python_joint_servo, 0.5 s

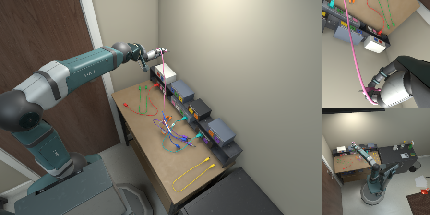R joints 65 -7 107 15 -136, 271 -530 527, 1 -100 5, 63 -3 -78, 0, tips 17 37 124, 22 57 125, 7 45 63. Torso joints 619. Base. Camera -339 -138 977, 54 -36 -76, -52 -85 3
arm.servo_j([1.132, -0.117, 1.872, 0.259, -2.375])
arm.gripper.move(0.000)
arm.move_thumb(0.017, 0.037, 0.124)
arm.move_index(0.022, 0.057, 0.125)
arm.move_middle(0.007, 0.045, 0.063)
torso.move(0.619)
base.move(0.000, 0.000, 0.000)

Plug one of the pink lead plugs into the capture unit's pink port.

arm.servo_j([1.060, 0.022, 2.039, -0.030, -2.465])
arm.gripper.move(0.001)
arm.move_thumb(0.016, 0.046, 0.122)
arm.move_index(0.017, 0.049, 0.123)
